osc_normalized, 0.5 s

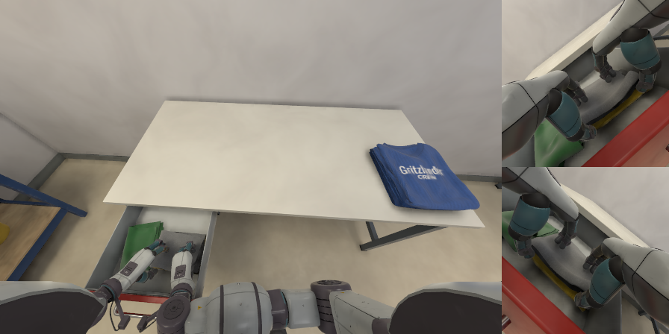R 226 250 707, 20 4 -98, 96 19 20, 63, tips 21 16 153, 30 99 155, 6 100 154. L 233 376 707, 20 -7 -98, -93 29 -21, 62, tips 21 -17 153, 30 -99 155, 6 -99 155. Base. Head 0 55. Camera 154 0 1488, 57 0 -82, 0 -100 0

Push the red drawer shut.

[-0.029, 0.004, 0.002, -0.011, 0.072, 0.000, -0.05, 0.000, 0.000, 0.000, 0.000, 0.000, 0.000, 0.000, 0.000, 0.000, -0.027, 0.001, -0.004, 0.025, 0.079, 0.001, -0.05, 0.000, 0.000, 0.000, 0.000, 0.000, 0.000, 0.000, 0.000, 0.000, 0.000, 0.000, 0.000, 0.000, 0.000]
